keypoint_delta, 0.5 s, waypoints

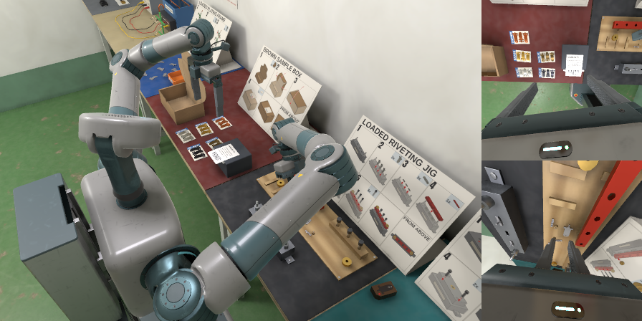R 176 931 789, 24 84 -48, 86 5 52, 32. L -145 712 1077, 0 100 0, 62 0 -78, 128. Base. Camera 1804, -3 68 74, 100 4 0

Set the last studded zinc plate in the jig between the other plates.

R503508507503499499506493493 L500500499 B500500500
